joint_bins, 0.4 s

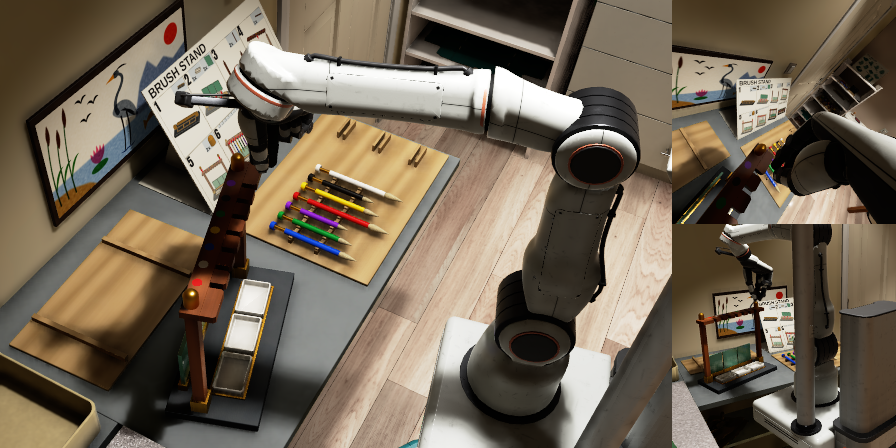R joints -4 -4 100 -67 97 58, 534 -98 1261, 0 0 -100, 20 -98 0, 0, tips 21 59 176, 34 73 178, 8 73 178, -14 58 86, -30 57 78. Torso joints 576. Base. Camera 221 838 2159, 13 -67 -73, -96 -26 7

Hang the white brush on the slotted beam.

123 144 112 106 179 154 0 128 128 128 128 128 128 128 128 128 128 128 128 128 128 128 128 128 128 128
